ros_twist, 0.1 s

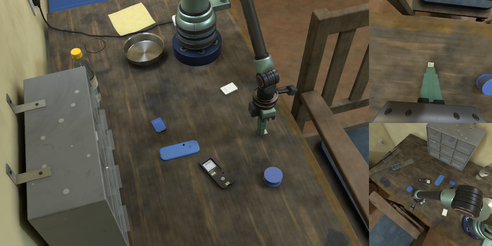R 420 84 12, 0 0 -100, 100 0 0, 0. Camera 1117 -263 1067, -60 10 -79, 25 97 -7

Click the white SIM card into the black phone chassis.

twist: {linear: {x: -0.001, y: 0.040, z: 0.000}, angular: {x: 0.00, y: 0.00, z: 0.00}}
gripper: {position: 0.000}
